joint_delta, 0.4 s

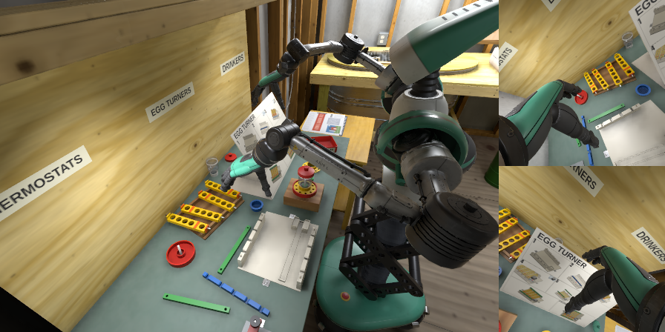R joints 121 22 -92 91 -100 84 -110, 524 6 349, 0 0 -100, 100 0 0, 96, tips 15 -12 123, 21 106 124, 4 106 125, -13 107 122, -28 104 102. L joints 56 100 -36 117 89 -67 23, 437 404 279, 0 0 -100, -100 0 0, 96, tips 15 12 123, 21 -106 124, 4 -106 125, -13 -107 122, -28 -104 102. Torso joints 283. Base. Camera 192 878 754, 36 -72 -60, -91 -40 -7

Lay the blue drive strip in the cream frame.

R500500500501500500500500 L495511491505487510526489t500489501i500511501m500512500r500512500l500509504
